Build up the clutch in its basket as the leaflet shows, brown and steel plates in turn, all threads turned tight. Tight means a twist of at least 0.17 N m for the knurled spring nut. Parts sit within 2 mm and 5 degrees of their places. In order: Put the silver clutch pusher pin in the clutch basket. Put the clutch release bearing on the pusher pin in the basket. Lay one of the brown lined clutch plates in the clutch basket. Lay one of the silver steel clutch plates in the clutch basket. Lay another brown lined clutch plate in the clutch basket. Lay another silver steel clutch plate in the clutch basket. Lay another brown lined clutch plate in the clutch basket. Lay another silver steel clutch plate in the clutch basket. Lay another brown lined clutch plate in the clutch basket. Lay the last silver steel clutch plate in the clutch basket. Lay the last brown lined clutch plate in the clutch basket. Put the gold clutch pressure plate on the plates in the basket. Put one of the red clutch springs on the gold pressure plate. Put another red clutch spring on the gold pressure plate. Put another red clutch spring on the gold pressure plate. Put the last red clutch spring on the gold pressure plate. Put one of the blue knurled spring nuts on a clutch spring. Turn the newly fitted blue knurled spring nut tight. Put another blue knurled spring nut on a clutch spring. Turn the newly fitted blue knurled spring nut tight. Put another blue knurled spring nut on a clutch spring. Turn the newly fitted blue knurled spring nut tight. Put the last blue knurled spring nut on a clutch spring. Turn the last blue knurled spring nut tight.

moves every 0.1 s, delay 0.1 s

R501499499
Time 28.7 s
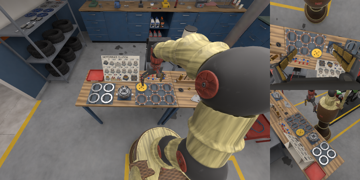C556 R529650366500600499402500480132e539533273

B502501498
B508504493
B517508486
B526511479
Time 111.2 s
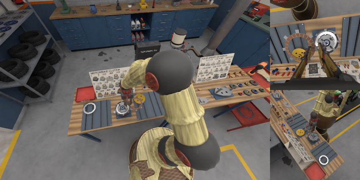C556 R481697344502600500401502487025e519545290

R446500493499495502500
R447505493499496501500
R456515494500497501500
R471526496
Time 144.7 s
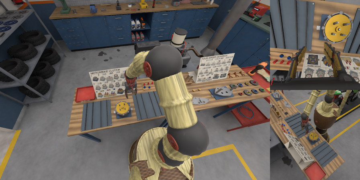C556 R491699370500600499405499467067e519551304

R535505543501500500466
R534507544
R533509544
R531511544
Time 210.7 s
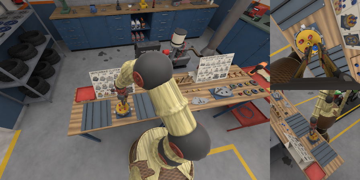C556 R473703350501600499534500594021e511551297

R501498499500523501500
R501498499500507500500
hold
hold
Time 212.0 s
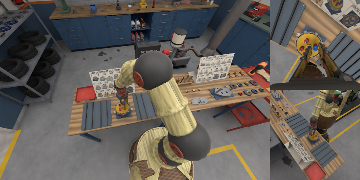C556 R473703350500600499568500573027e511551297

R501499499501449500500
R502499499501442501500
R502498499500441500500
R502498499500442500500
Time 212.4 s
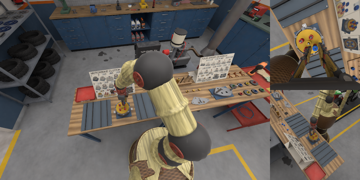C556 R473703350500600500503500600027e511551297

R501499499500442500500
R502499499500442500500
R502498500500442500500
R502498500500441500500
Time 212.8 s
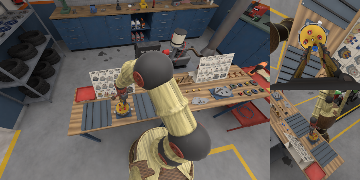C556 R473703350500600500428500570027e511551297

R501498500501441500500
R501498499501442500500
R501498499500442500500
R501498499500442500500
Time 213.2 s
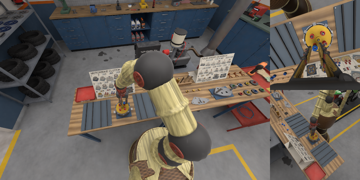C556 R473703350500600500400500494027e511551297

R501499500500442500500
R501499499501442500500
R501498499501441500500
R501498499501441500500
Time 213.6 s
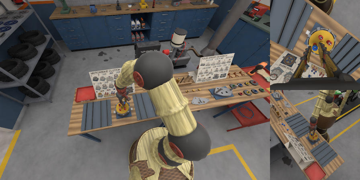C556 R473703350500600500437500422027e511551297

R501498500500442500500
R501499500500442499500
R501498500501442500500
R501498499501442500500
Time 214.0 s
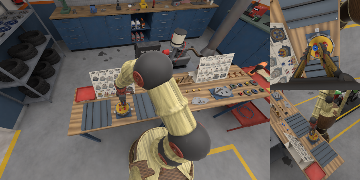C556 R473703350500600500516499401027e511551297

R501498498500442500500
R501498498500441500500
R501499499500441500500
R501499499501442500500
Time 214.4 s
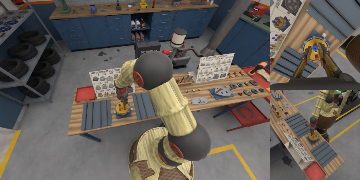C556 R473703350500600499584500446027e511551297

R501499499501454500500
R501498499500476500500
hold
hold
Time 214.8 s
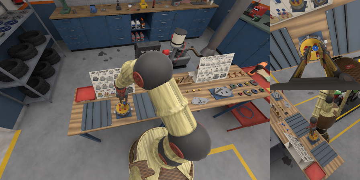C556 R473703350500600500600500495027e511551297

hold
R502498499500500500485
hold
hold
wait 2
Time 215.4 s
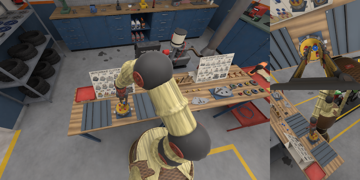C556 R473703350500600499600500495024e511551297

hold
hold
hold
R501498499500513501500
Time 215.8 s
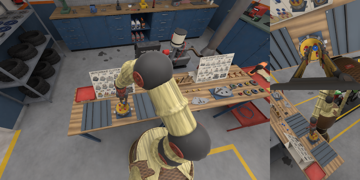C556 R473703350500600499600500495021e511551297

R501498499500535501500
R501498500500552500500
R501498500500557500500
R501498499500558500500
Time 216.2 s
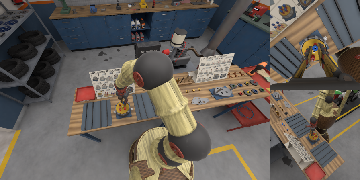C556 R473703350500600500589500455021e511551297

R501498499500558500500
R501498499500559500500
R501498499500559501500
R501498499500558501500
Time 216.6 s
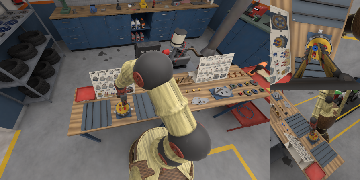C556 R473703350500600500527500404021e511551297

R501498499500558501500
R501498499500558500500
R501498499499559501500
R501498499500559501500
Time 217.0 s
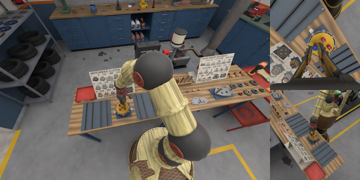C556 R473703350500600500447500415021e511551297

R501498499500558501500
R501498499500558501500
R501498499500559501500
R501498499500559501500
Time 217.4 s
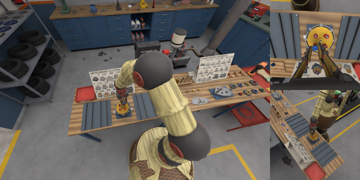C556 R473703350501600500402501483021e511551297

R501498499500558501500
R500498499500558501500
R500498499500558501500
R500498499500559501500
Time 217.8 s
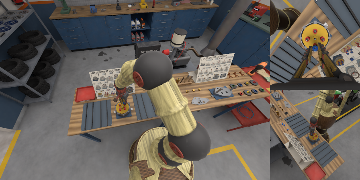C556 R473703350501600500421501561021e511551297

R500498499500559501500
R500498499500558501500
R500498499500558501500
R500498499501559501500
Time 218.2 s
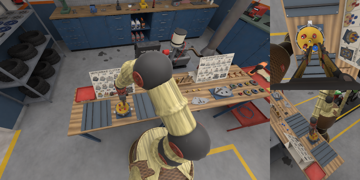C556 R473703350501600499492501600021e511551297

R501498500501559501500
R501498500500546501500
R501498500500524500500
hold
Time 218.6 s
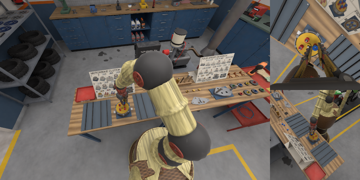C556 R473703350500600500565500576021e511551297

hold
hold
R501498499500499500510
R501498499500500500506
hold
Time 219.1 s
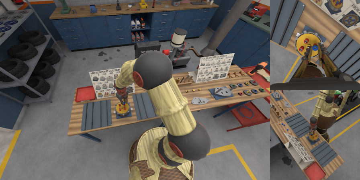C556 R473703350500600499569500572021e511551298

hold
hold
hold
R501499499500487501500
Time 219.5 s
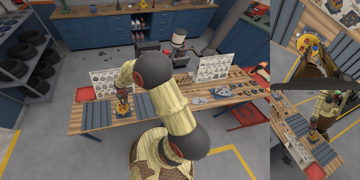C556 R473703350500600500569500572027e511551297

R501499499500465501500
R502498499501448500500
R502498499501442500500
R502498499500442500500
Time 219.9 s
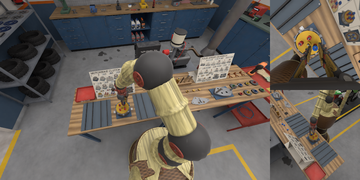C556 R473703350500600500524500597027e511551297

R502499500500442500500
R501498500500442500500
R501498499501442500500
R501498499501441500500
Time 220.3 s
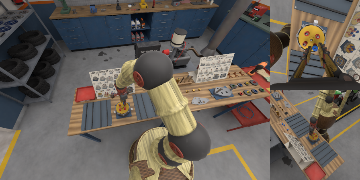C556 R473703350500600500444500583027e511551297

R502499499500441500500
R502499500500442500500
R501498500500442500500
R501498500501442500500
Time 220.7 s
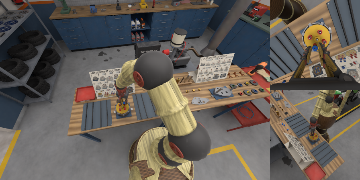C556 R473703350500600500401500515027e511551297

R501498499501442500500
R502499499500441500500
R501498499500441499500
R501498500501442500500
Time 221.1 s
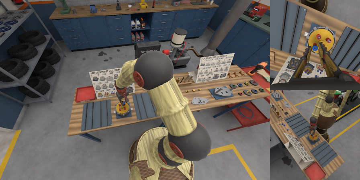C556 R473703350500600499423499436027e511551297

R500498499501442500500
R501499499500442500500
R501498499500442500500
R501498500500442500500
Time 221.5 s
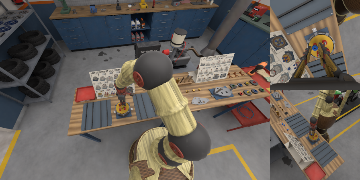C556 R473703350500600500495500400027e511551297

R501498499501441500500
R501499499501441500500
R501498499501442500500
R501498499500442500500
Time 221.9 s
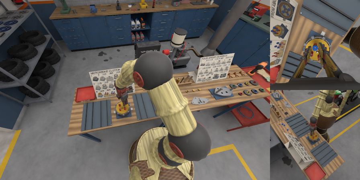C556 R473703350500600500571500430027e511551297

R501498499500442500500
R501499499500442500500
R501499499501442500500
R502498499501454500500
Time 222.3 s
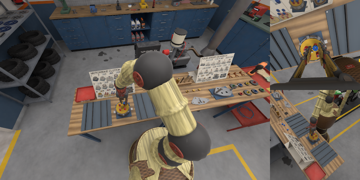C556 R473703350500600500600500505027e511551297

R502498499500476500500
hold
hold
R501498499
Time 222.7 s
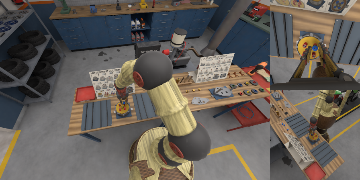C556 R473703350500600500593500536027e511551297

R501498499500500500485
hold
hold
hold
hold
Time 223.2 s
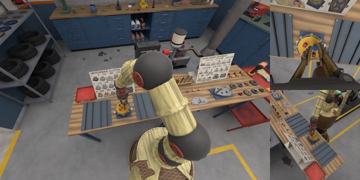C556 R473703350500600500593500536022e511551297

hold
hold
hold
R501498499500512501500
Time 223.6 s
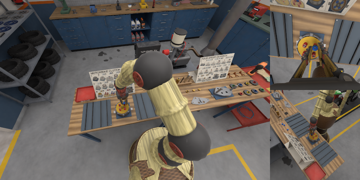C556 R473703350500600499593500536021e511551297

R501498499500534501500
R501498500500552500500
R501498500500558500500
R501498500500558500500
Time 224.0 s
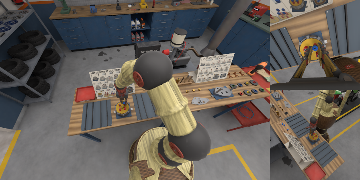C556 R473703350500600499599500484021e511551297

R501498500500558500500
R501498500500559500500
R501498500500559500500
R501498500500558500500
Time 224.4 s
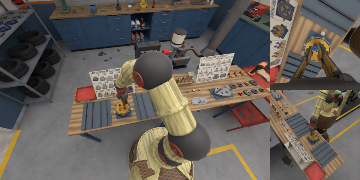C556 R473703350500600500555500416021e511551298

R501498499500558501500
R501498499500558501500
R501498499500559501500
R501498499500559500500
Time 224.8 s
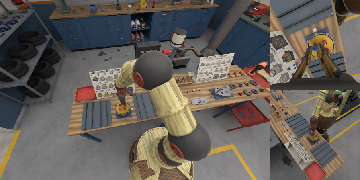C556 R473703350500600500475500403021e511551297

R501498499500558500500
R501498499500558501500
R501498499500559501500
R501498499500559501500
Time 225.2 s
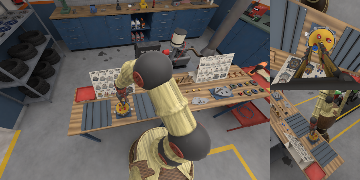C556 R473703350500600500412500453021e511551297

R501498499500558501500
R501498499500558501500
R501498499500558501500
R501498499500559501500
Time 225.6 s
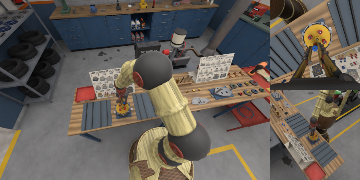C556 R473703350501600500406501534021e511551297

R501498499500559501500
R501498499500558501500
R501498499500558501500
R501498499500559501500
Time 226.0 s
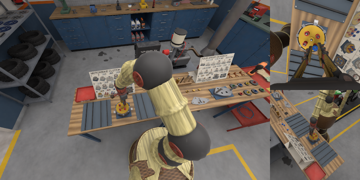C556 R473703350500600499462501592021e511551297

R500498499500559501500
R500498499500558500500
R500498499500558500500
R500498499500546500500
